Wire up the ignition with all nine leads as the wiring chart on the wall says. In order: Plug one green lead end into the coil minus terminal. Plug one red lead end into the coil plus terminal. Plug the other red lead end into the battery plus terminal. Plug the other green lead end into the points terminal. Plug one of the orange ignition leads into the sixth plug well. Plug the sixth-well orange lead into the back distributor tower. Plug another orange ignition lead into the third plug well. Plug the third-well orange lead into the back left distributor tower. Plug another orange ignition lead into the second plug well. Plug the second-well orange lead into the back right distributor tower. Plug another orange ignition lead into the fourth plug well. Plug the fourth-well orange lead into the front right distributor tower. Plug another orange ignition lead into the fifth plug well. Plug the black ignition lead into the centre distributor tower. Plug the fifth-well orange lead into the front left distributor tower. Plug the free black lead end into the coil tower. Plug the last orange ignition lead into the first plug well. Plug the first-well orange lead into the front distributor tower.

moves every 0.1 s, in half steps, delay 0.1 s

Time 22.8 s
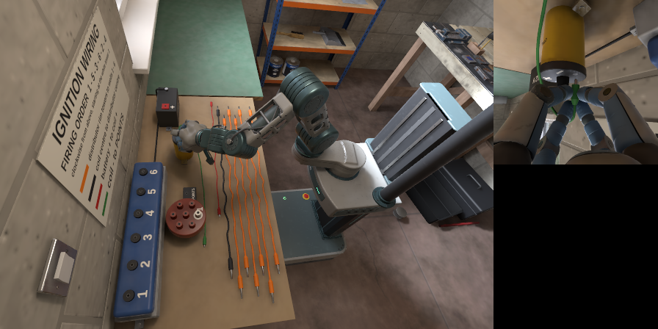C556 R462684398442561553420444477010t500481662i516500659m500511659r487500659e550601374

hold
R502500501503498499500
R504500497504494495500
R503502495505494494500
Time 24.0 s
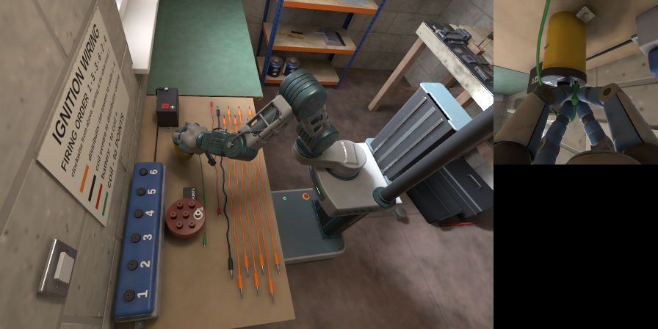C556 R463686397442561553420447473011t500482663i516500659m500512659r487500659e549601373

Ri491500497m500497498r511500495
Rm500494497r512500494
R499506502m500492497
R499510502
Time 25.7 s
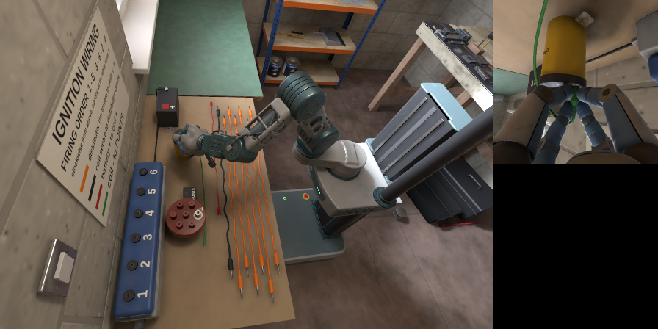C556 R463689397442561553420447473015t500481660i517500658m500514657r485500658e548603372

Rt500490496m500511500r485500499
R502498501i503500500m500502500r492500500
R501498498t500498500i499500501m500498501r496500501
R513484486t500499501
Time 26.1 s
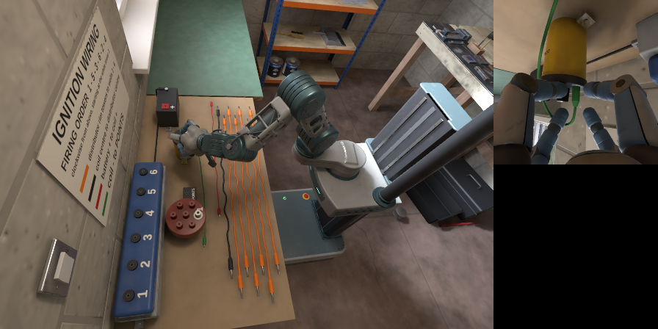C556 R463688397442562553419448473039t500470654i528500656m500528657r470500655e549602373

R532468471496500500500t500501503r499500502
R548456450484506497500t500503503m500499500r501500502
R561456434471516491500t500504502r504500501
R563470419462522486500r504500500e550476511
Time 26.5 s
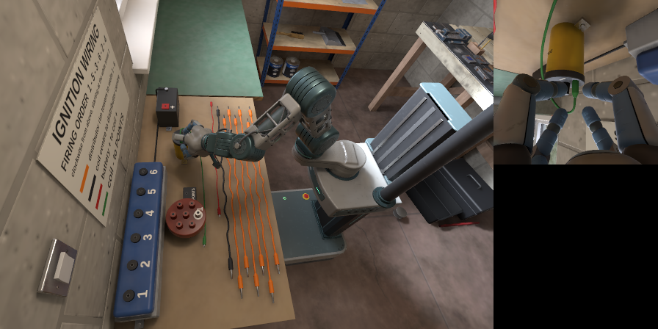C556 R470682390444566550418447479036t500472657i527500657m500527657r470500658e558596373

R566488410457526484500r503500500
R564506409455528483500r502500500
R563520406456530481500
R562534408459530478500
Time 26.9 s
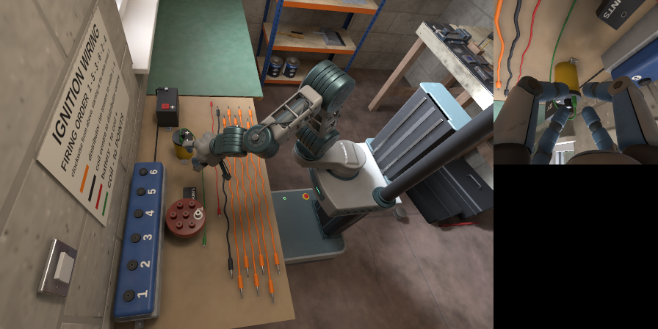C556 R484681371460584536412454510034t500474657i527500657m500527657r473500658e565594374

R558544412460532476500
R555556418460534476500
R552566423463534476500
R546576436466532473500
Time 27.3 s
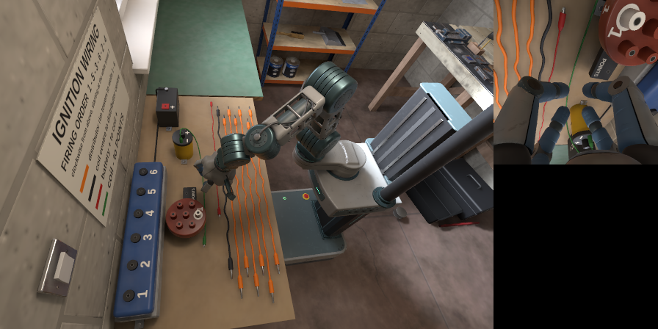C556 R496691353480596518412474540034t500474657i527500657m500526657r474500657e563594372

R536582448470530475500
R522576468476524480500
R511560486483516485500
R503534495491508491500
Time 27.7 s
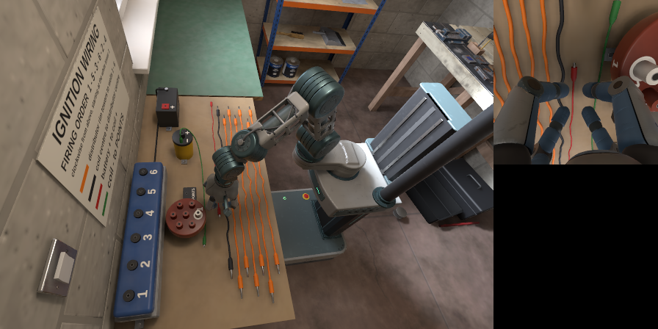C556 R504706343497600503419496559034t500474657i527500657m500526657r474500657e554598370

hold
R500502500
hold
hold
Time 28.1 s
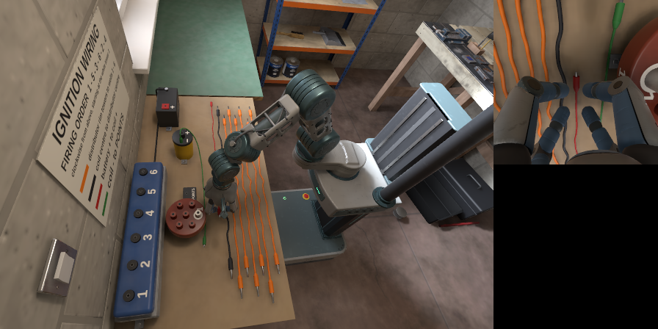C556 R504709343500600501420500560034t500474657i527500657m500526657r474500657e553599370

hold
R496506522t500503500i496500500m500496500r503500500
R494514544497500501500t500505498i492500497m500492497r508500497
R493522552t500503500i497500500m500497500r503500500
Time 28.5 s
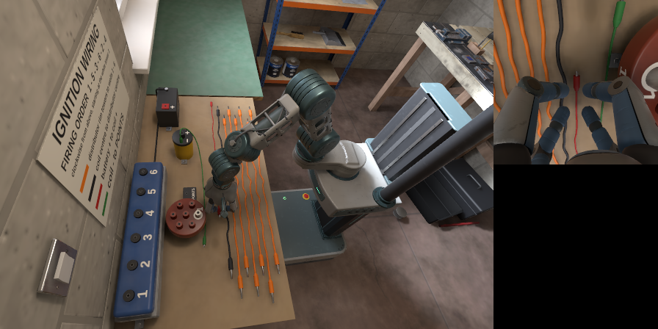C556 R503710346500600500420500560030t500475657i525500657m500525657r475500657e552599373

R494526544t500506498i491500496m500491496r510500496
R497528525t500499501i501500501m500502501r498500501
R500528509t500504498i493500497m500492497r508500497
R500524500t500497501i504500502m500504502r495500502
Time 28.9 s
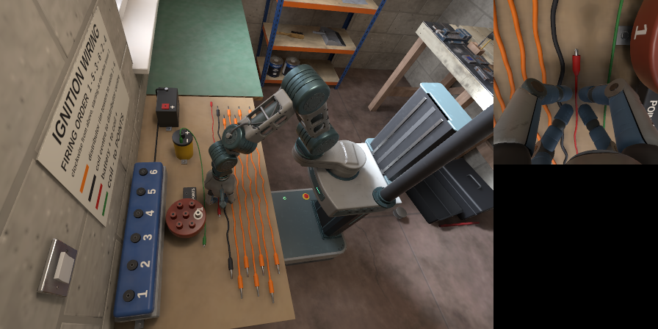C556 R502715353500600499420500560021t500479656i519500655m500519655r481500656e549600375

R498520499t500498501i504500502m500504502r496500502
R500512500t500497502
hold
hold
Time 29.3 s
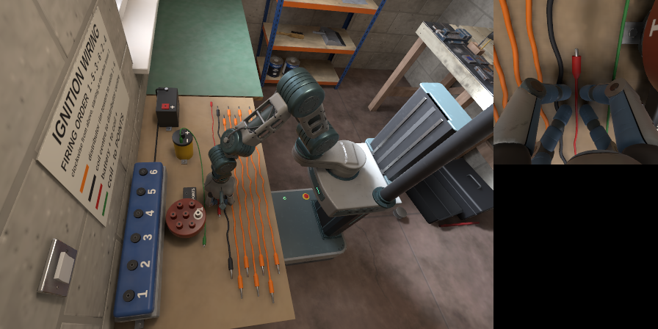C556 R502719353500600499420500560026t500477657i522500657m500522657r478500657e548602374

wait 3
R500502500
hold
hold
R502500481
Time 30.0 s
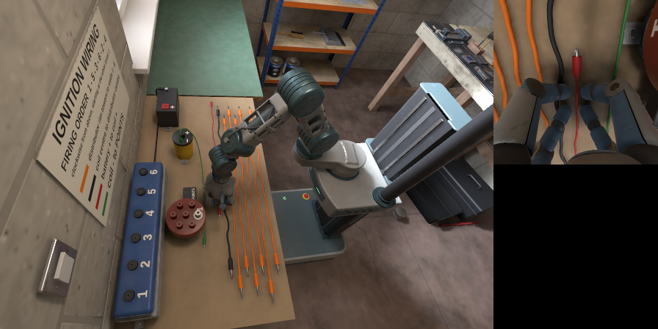C556 R502719353500600499420500560027t500477658i523500657m500523657r478500657e548602374

R506500461r499500500
R508500446
R508500451
R503504470
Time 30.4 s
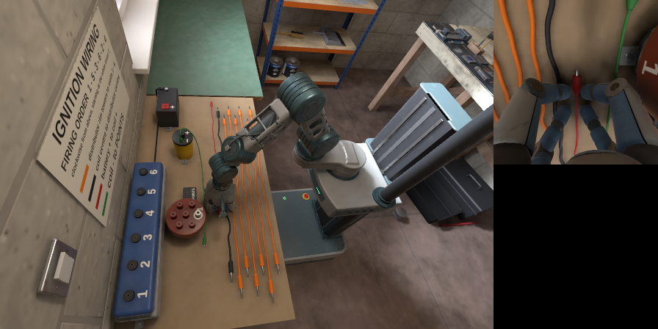C556 R504719344500600499420500560026t500477657i523500657m500523657r477500657e548602369

R501508489
R501510498
hold
hold
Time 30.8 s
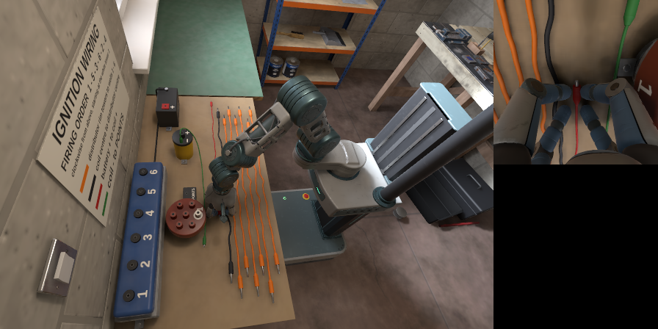C556 R504719343500600500420500560026t500478657i523500657m500523657r477500657e548603368

Rt500504500i496500500m500496500r504500500
hold
Rt500504500i496500500m500496500
Rt500504500i496500500m500496500r504500500
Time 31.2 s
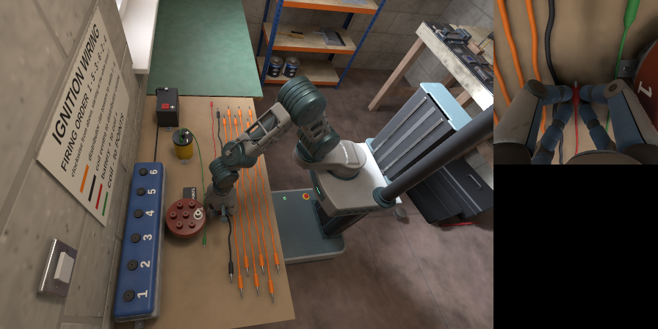C556 R504719342500600499420500560019t500481657i520500657m500520657r480500657e548603368

Rt500499500i501500500m500496500
Rm500496500r504500500
Rm500496500r504500500
Rm500496501r503500501
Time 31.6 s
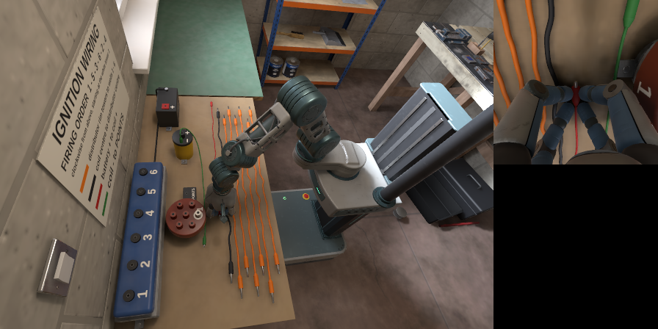C556 R504719342499600499420500560016t500481657i520500657m500515657r484500657e548603368

Rm500496501r503500501
Rm500496500r504500500
R502510501t500502499i497500499m500497498r503500498
Rt500505498i492500497m500492496r507500496
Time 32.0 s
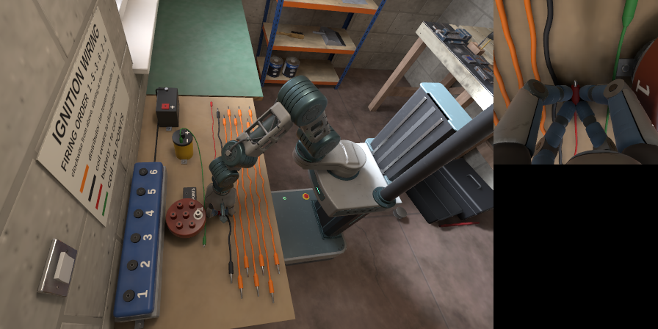C556 R504719343499600500420500560014t500480657i520500657m500513658r486500657e548603368

hold
hold
R504486502498494499500
R505462504495486502500
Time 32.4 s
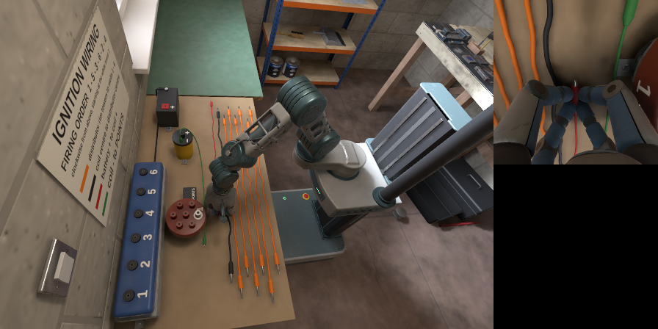C556 R504718343500600499419500559012t500482656i518500656m500513657r487500657e549602368

R508436515490472506500
R514424527489458510500
R517418539488448512500
R517414548487446514500e572468590
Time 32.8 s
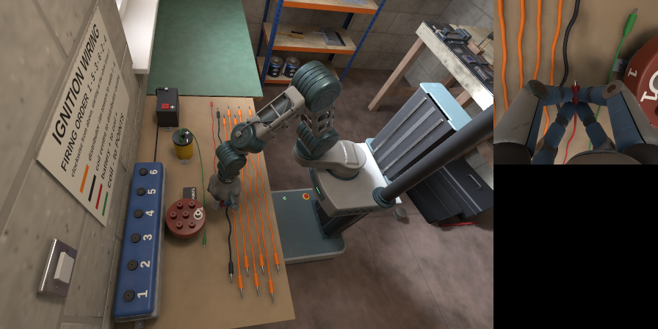C556 R506704347494599491406498535012t500482656i517500656m500513657r487500657e560594380

R515416556488448516500e574474591
R511420561490448517500
R507428563490448520500
R503434568492448521500
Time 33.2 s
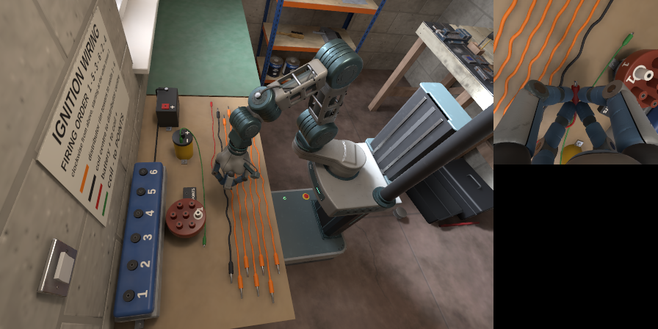C556 R508687359486597479401486499012t500482656i517500656m500513657r487500657e576590397

R497442572492448521500
R489450573493448523500
R482460574494450526500
R479470576496450527500
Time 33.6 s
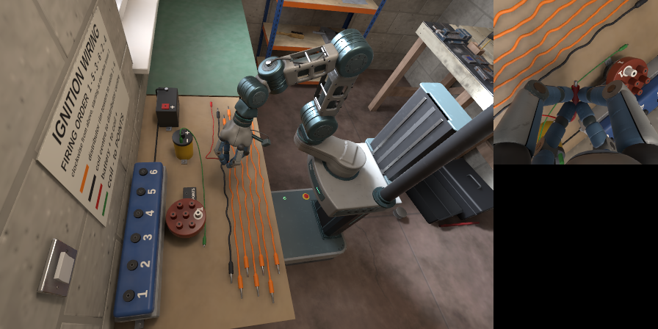C556 R507676373479593469412469465012t500482656i517500656m500513657r487500657e584590409

R474480576495450529500
R468488576497452530500
R461498577498452532500
R457508575498454532500
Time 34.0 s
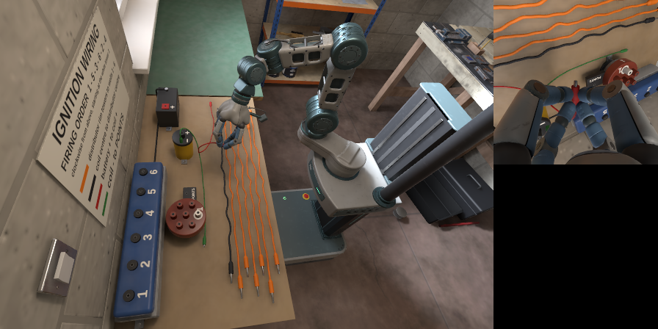C556 R500673389473587458438451439012t500482656i517500656m500513657r487500657e582590418

R451518574499454535500
R447526572501456536500
R444534571500456538500
R441540567501458538500
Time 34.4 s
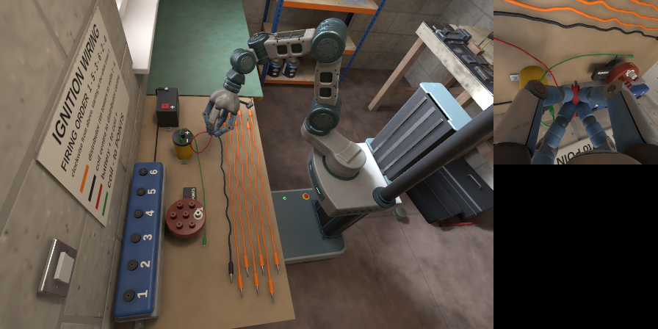C556 R489678404468579448474440424012t500482656i517500656m500513657r487500657e570595430

R438548564502460541500
R439550557504462542500
R442550547504464542500
R448548539503466539500
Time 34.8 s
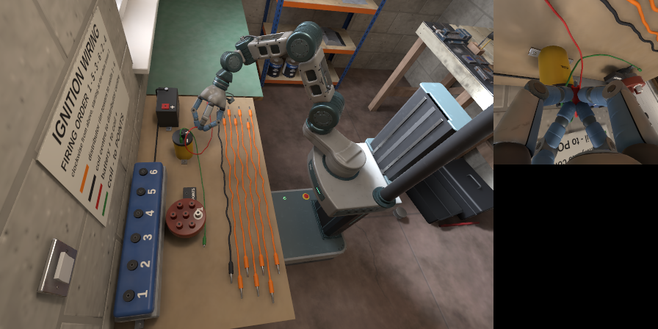C556 R477687415462570440514440421012t500482656i517500656m500513657r487500657e557608443

R462538524502474532500
R475524510501482525500
R489510504502492514500
hold
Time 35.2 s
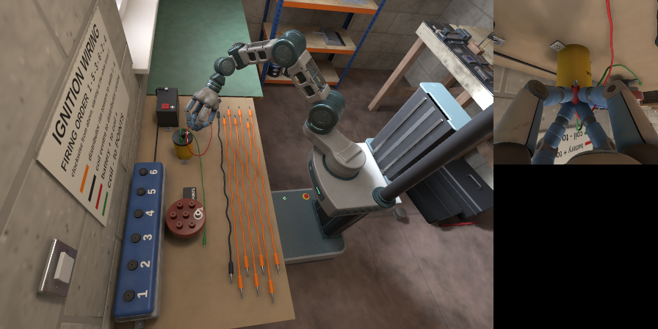C556 R471693419459564435535445424012t500482656i517500656m500513657r487500657e551617449

hold
hold
hold
hold
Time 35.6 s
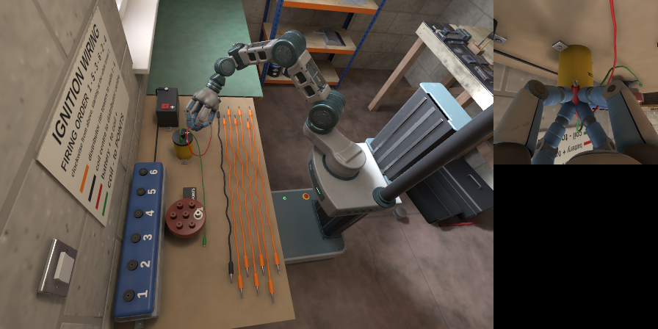C556 R471693419459564435535446424012t500482656i517500656m500513657r487500657e551617449

hold
hold
R493498492
R490494484
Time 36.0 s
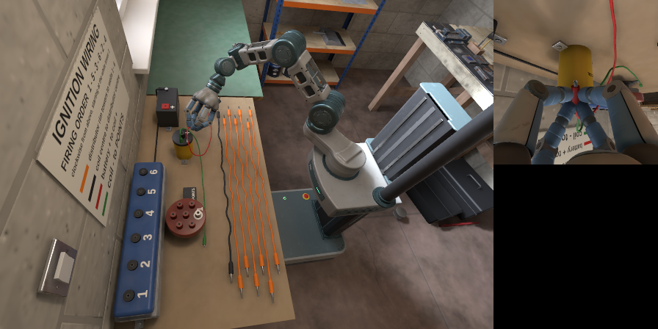C556 R470693418459564435535446424012t500482656i517500656m500513657r487500657e551617448

R489496481
R491498487
R495500493
hold
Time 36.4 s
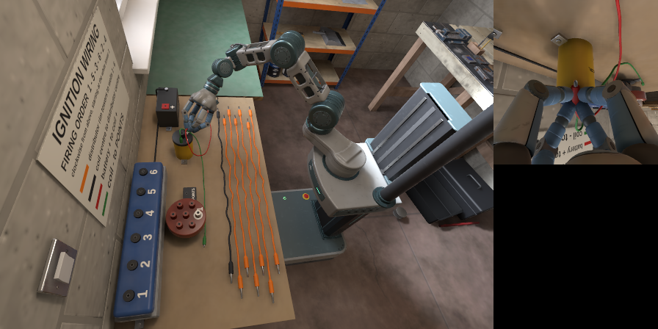C556 R469692416459564435535446424012t500482656i517500656m500513657r487500657e550616447

hold
Rm500503500r497500500
hold
Rm500503500r497500500
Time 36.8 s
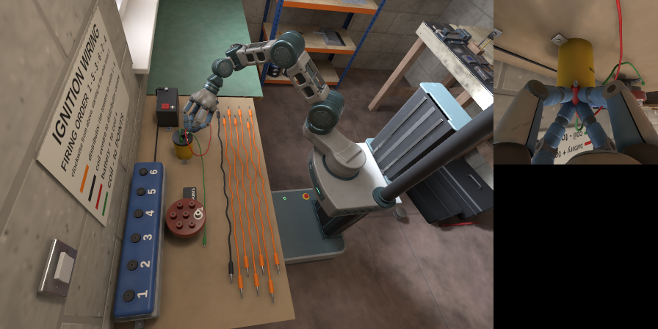C556 R469692416459564435535446424013t500482656i517500656m500514657r485500657e550616447

Rm500503500r497500500
Rm500503500r497500500
Rm500503500r497500500
hold
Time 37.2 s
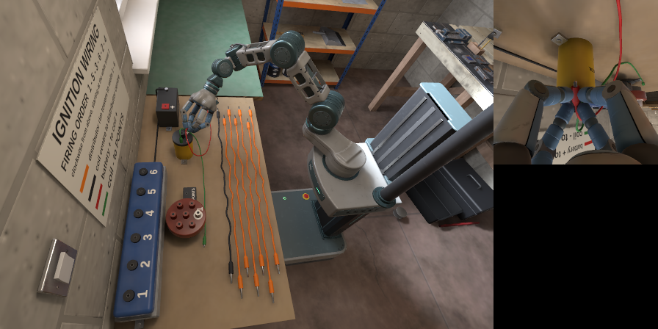C556 R469692416459564435535446424016t500482656i517500656m500518657r482500657e550616446

hold
hold
R497502496m500503500r498500500
R495506493
R494508488
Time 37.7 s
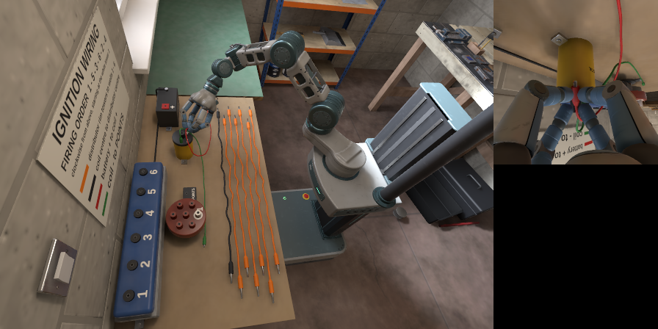C556 R468693415459564435535446424019t500482656i517500656m500520657r480500657e550617446

R494508486
R492506485
R492504485
R492502485
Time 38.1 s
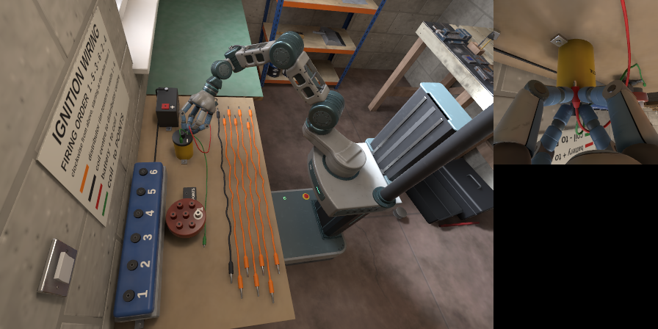C556 R468694415459564436535446423019t500482656i518500656m500521657r479500657e549617446

hold
R494502488
R498500490499498502500
hold
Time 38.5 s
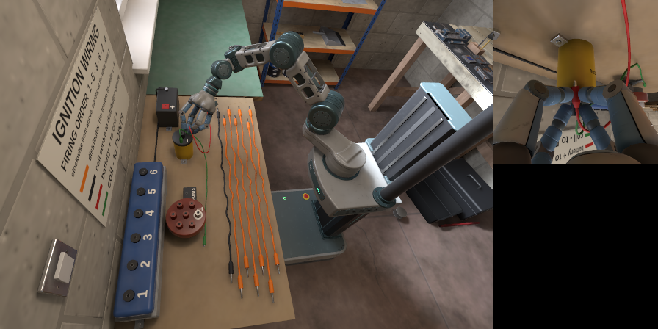C556 R468694415459565436535446423020t500482656i518500656m500521657r479500657e549617446

hold
R495502491t500508501i495500500m500495500r505500500
hold
Rt500507500m500495500r505500500
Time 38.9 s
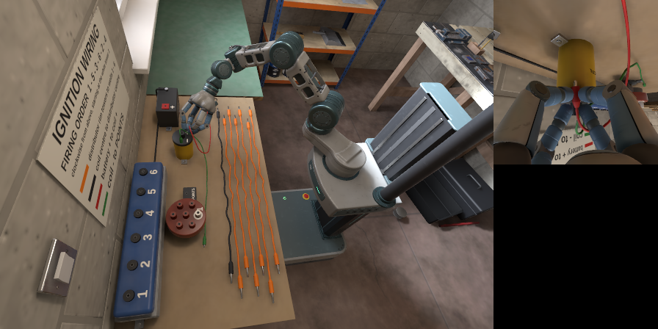C556 R468693415459564436535446423015t500484659i518500657m500518657r482500657e549617446

Ri493500498m500495500r505500500
Ri492500497m500495500r505500500
Ri491500497m500495500r505500500
Rm500495500r505500500
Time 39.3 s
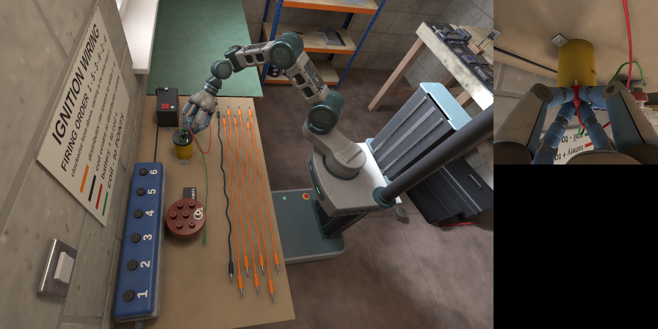C556 R468694415459564436535446424012t500484659i519500658m500515658r487500657e549617446

hold
Rm500494499r505500500
Rm500493498r505500499
Rm500492497r506500499
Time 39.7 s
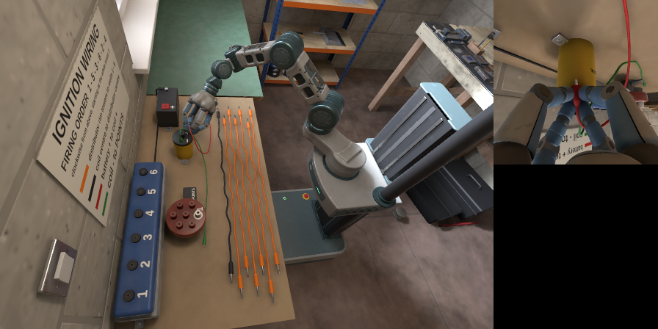C556 R468693415458564435535446424011t500483660i519500659m500513659r489500659e549617446

Rm500490496r507500498
Rm500488494r508500496
R499500493m500488494r509500495
R504486502
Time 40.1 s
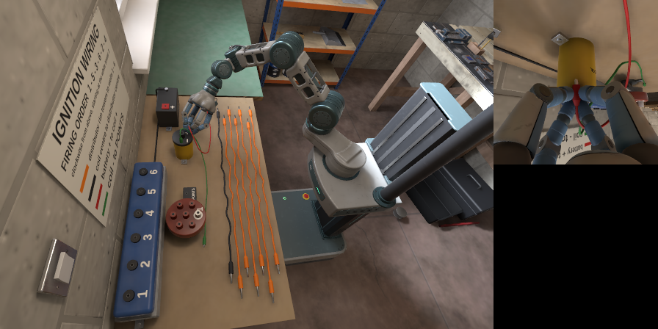C556 R468693415459564435535446424010t500483660i519500659m500512659r490500659e549617446

R504468506
R493448501496500503500m500496497
R475448492494500504500t500507498
R459470485488500506500m500495496
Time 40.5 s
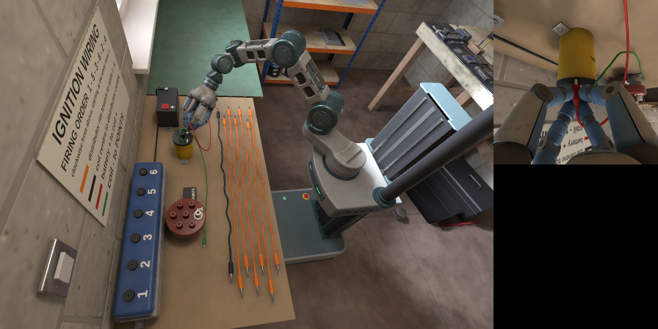C556 R466684415458562434536445425010t500483660i519500659m500512659r490500658e550616446

R458492486488500506500t500507499m500492495
R475500492m500489495r508500495
Rm500490496
hold
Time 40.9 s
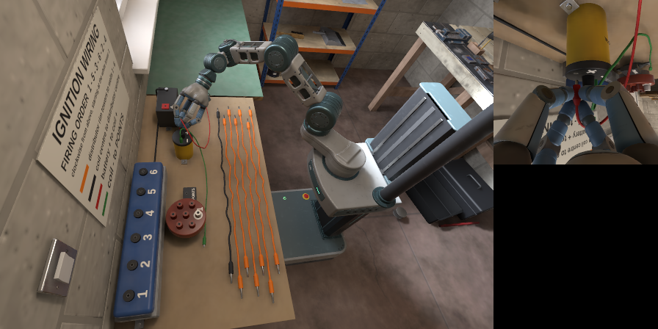C556 R460683413457558431538442428008t500484661i519500659m500511658r490500658e546620446

R500502500499500502500
hold
hold
hold
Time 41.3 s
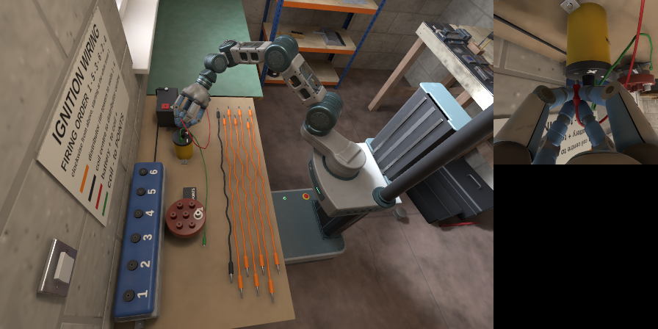C556 R460683413456557431538442428008t500484661i519500659m500511658r490500658e546620446

hold
R501504503502500501500
R501506503
R500508500
R501510498
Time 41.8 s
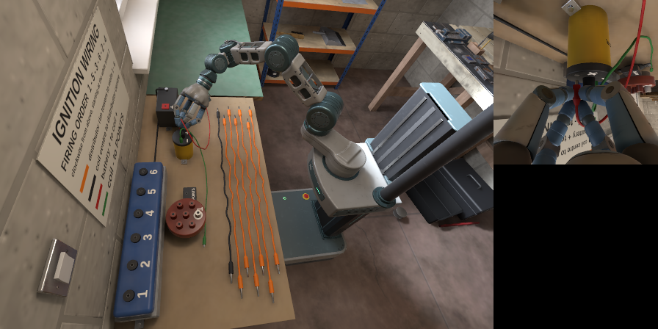C556 R460684413456558431538443427008t500484661i519500659m500511658r490500658e546620446

R501512498
R500512500
R500514500
R500518500501500498500
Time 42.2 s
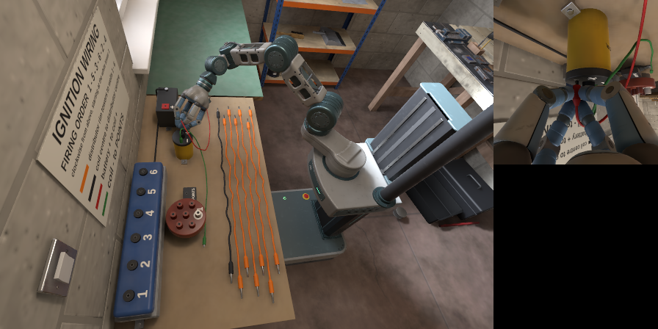C556 R461686413456557431539443428008t500484661i519500659m500511658r490500658e545621447

R498522499m500497499
R498526499502500496500m500496498
R497530496m500494497
R497534496i494500498m500491496r509500495
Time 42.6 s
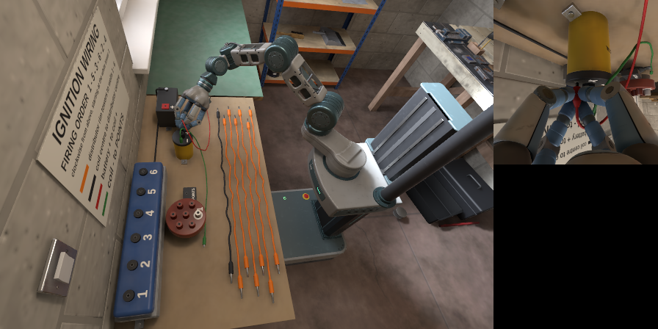C556 R461687414456557431539443427008t500485661i518500658m500512658r490500657e545622447

R496536494m500489495
hold
hold
R494520484m500499499
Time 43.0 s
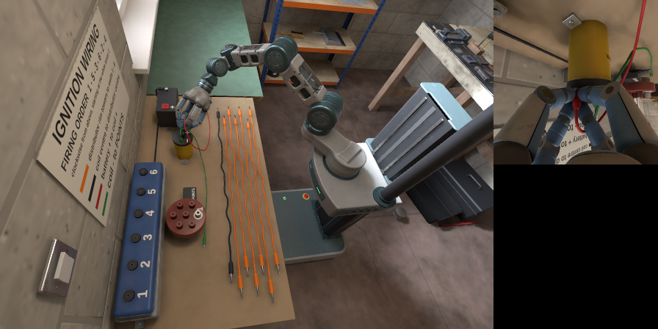C556 R461689415456558432538443427006t500486661i518500658m500510658r491500657e545622448

Ri497500499m500498499
R494518484501498498500m500497499
Rm500495498
R494514488m500493497
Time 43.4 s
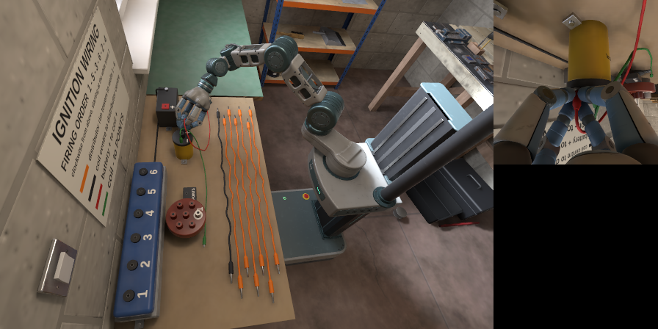C556 R461689415456558432538443427006t500486661i517500658m500511658r491500657e545622447

R497510492m500492496
R500504496500500500500
R501500498500502500500
R499492497503504495500m500498499
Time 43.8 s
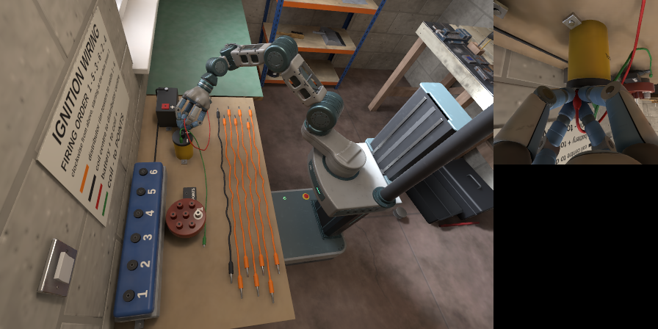C556 R461689415456558432538444427007t500486661i519500659m500511658r491500657e546621447

R498484495509508486500
R496482494518516477500i495500498
R495486493525524472500
R494490490528528469500
